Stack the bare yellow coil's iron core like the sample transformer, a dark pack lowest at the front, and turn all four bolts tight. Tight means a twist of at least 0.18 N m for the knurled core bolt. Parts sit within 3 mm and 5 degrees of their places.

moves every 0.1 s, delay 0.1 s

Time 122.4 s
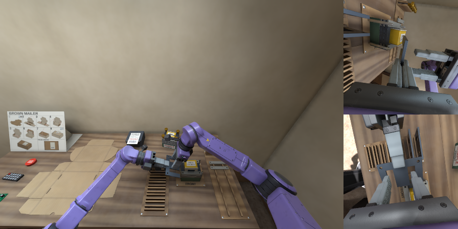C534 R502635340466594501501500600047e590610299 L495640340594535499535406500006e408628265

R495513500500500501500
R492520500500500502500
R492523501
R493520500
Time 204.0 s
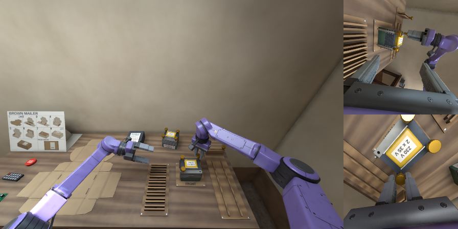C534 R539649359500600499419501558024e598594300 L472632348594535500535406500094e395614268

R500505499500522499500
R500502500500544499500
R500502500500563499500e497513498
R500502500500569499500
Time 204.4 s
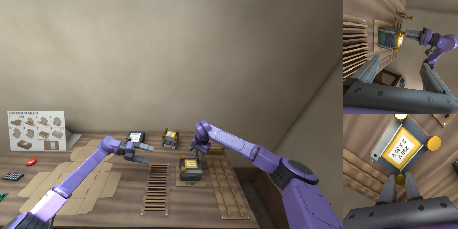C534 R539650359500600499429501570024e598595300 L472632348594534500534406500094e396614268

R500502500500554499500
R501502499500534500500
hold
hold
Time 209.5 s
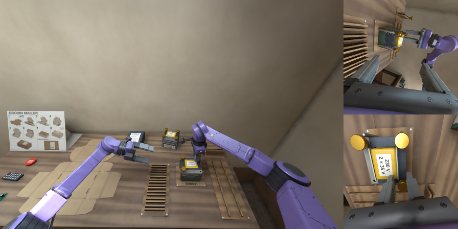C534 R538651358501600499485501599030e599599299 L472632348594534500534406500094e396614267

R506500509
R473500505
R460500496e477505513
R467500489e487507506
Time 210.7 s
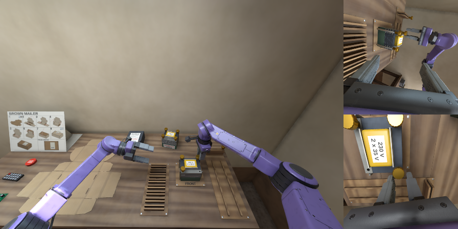C534 R541651361500600499486501599030e597598300 L472631348594535500535406500094e395614268

R495499490
R527500495
R540499504
R534500511
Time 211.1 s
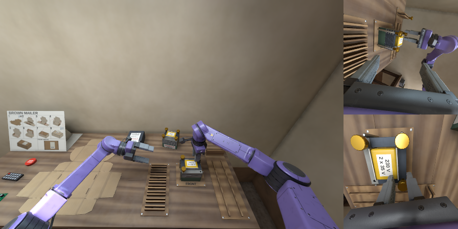C534 R538651358501600499485501599030e599599298 L472632348594534500534406500094e396614267

R506500509
R473500504
R460500496e478505512
R467500489e487506506
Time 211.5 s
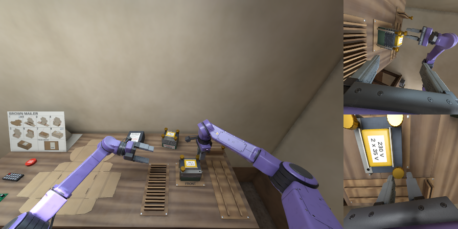C534 R540651361500600499485501599030e595598301 L472631348594535500535406500094e395614268

R488500489e500505498
R510500492
R520500498
R518500504500500500471
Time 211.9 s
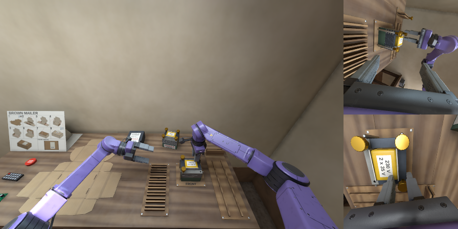C534 R535651358501600499485501599030e596600300 L472632348594534500534406500094e396614268

R512500504
R508501501 L502499498
R508501501499501499500
hold
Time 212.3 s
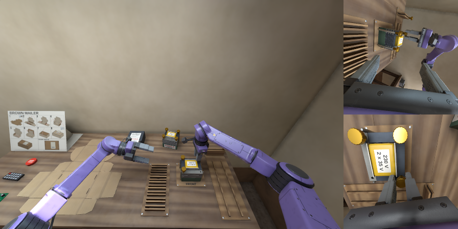C534 R538651359500600500485500599024e598600300 L472632348594534500534406500094e396614268

R508501501499515499500
R508501501500537498500
R507501500500559498500e497512498
R505501500500572498500e495515498
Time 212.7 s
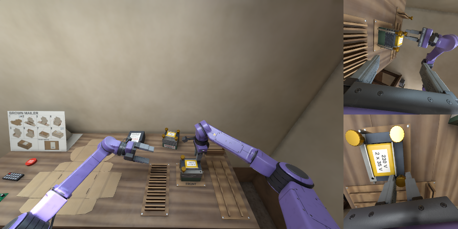C534 R538651359499600499495501600025e598600300 L472632348594534500534406500094e396614268

R505501499499578498500e494517497
R503501498499580499500e493517497
R502501498499581499500
R501501498500582499500
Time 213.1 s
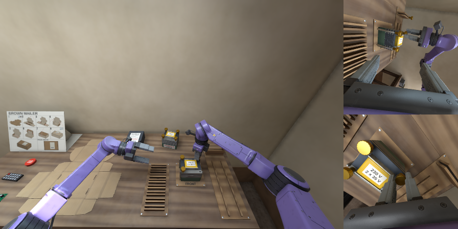C534 R539651360500600499571501570024e595605298 L472632348594534500534406500094e395614268

R501501498500582499500
R500501499500581499500e496509499 L499500500
R499501500500567499500 L499500500
R499501500500545499500e499500501
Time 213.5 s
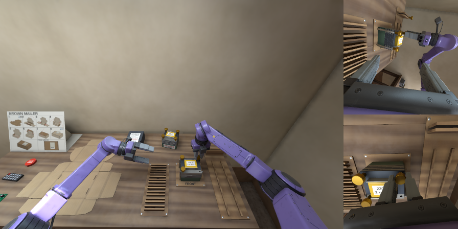C534 R539651360500600499600500506024e594609298 L472632348594534500534406500094e395614268

R500501500
hold
hold
hold
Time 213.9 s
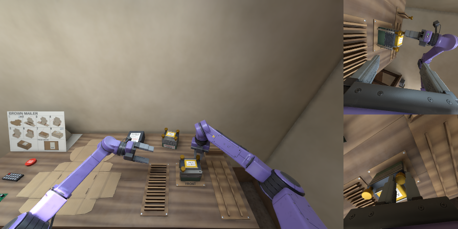C534 R539651360501600499595499469024e594608298 L472632348594535500535406500094e395614268

hold
R500501500499501500516
hold
hold
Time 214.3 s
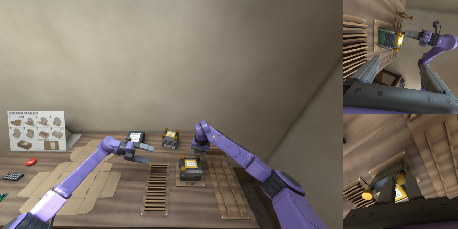C534 R539651360501600499595499468040e594608298 L472632348594534500534406500094e395614268

R500497500
R500493500
R501485500500490500500
R503476501500474500500
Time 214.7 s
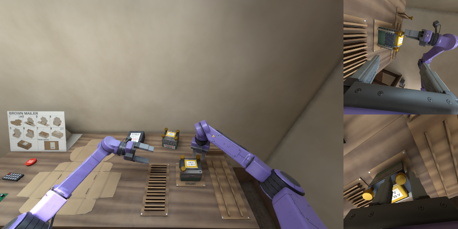C534 R539650360501600499594499467040e594608298 L472632348594534500534406500094e395614268

R513474506500460501500
R528480514500451501500
R543490521500448501500
R553497527500447501500 L501500500
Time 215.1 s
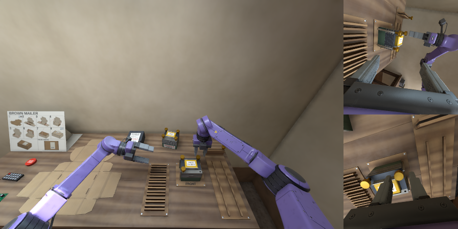C534 R542644361501600499600499498040e596602299 L472632348594534500534406500094e395614268

R558501529500447501500
R559502530500447501500e511486496
R560502530501446500500
R559503530501446500500
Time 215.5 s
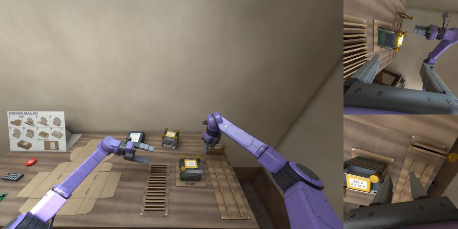C534 R560644370500600499583501555040e601595298 L472632348594535500535406500094e395614268

R559505530501446500500
R558509531501446500500
R553513529501449500500
R545516526501455500500
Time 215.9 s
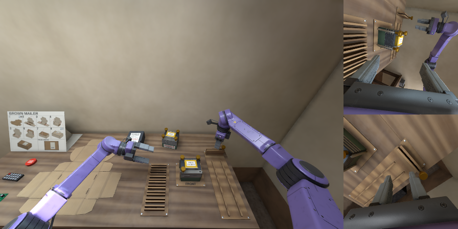C534 R575645378500600499548500588040e601592299 L472632348594535500535406500094e395614268

R534516520501464500500
R524513514500474500500
R514508509500483500500
R507504504
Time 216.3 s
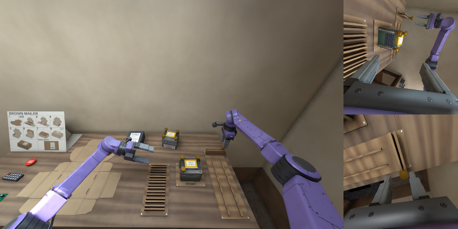C534 R587650385500600500506500600040e596591302 L472632348594535500535406500094e395614268

hold
hold
hold
hold
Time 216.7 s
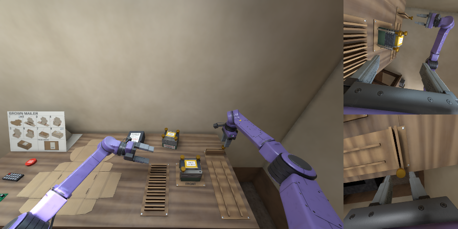C534 R589651386500600500500500600040e596591303 L472632348594534500534406500094e395614268

R500510500
R500520500
R500526500
R500525501
R500518500501500500500
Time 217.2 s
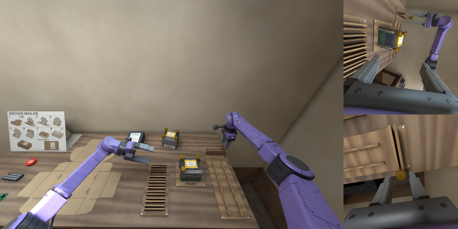C534 R589655386500600500500500600040e595593303 L472632348594534500534406500094e395614268

R500510500
hold
R500501500500500500460
hold
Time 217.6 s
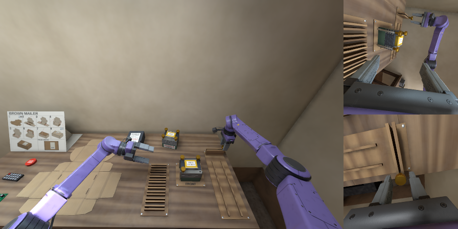C534 R589659386500600500500500600040e595594303 L472632348594534500534406500094e395614268

R500500500
hold
hold
hold
R500481500500497500500e504496498
